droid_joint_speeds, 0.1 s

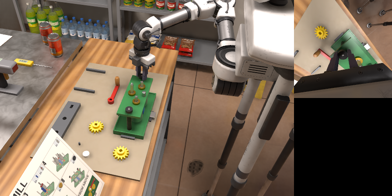R joints 87 109 -86 128 -72 81 161, 589 -130 151, 0 0 -100, -86 51 0, 27. Torso joints 678. Base. Camera 372 836 938, 14 -72 -68, -98 -22 3

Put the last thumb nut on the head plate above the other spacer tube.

[0.00, -0.06, 0.02, -0.01, -0.02, 0.05, -0.45, 0.65, 0.000, 0.000, 0.000, 0.00]
